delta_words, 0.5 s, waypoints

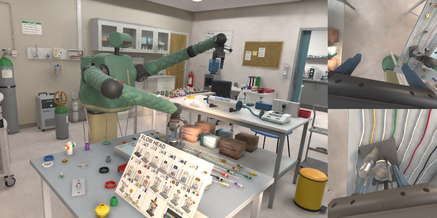R 100 583 1572, 0 100 0, -33 0 -94, 52. L 416 95 1835, 0 100 0, -66 0 -75, 110. Base. Camera 642, 1 23 97, 100 -5 0

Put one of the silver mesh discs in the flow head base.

R tipaway 0 open 19 L right 0 B500500500
